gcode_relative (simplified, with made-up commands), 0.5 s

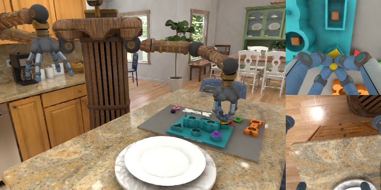R 570 -146 352, 0 0 -100, 0 100 0, 195, tips 0 -110 179, 109 0 179, 0 109 179, -109 0 179. L 563 758 87, 0 0 -100, -97 -24 0, 12, tips 0 16 178, 16 0 176, 0 -16 178, -17 0 176. Base. Camera 1551 345 543, -95 -2 -31, -1 100 -3

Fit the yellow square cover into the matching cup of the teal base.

T2 G91 G1 X0.8 Y0.3 Z-12.1 A0.0 B0.2 C-0.4 S0.0
T2 M100 (index) 1.1 0.9 1.7
T2 M100 (ring) -0.5 1.0 0.6
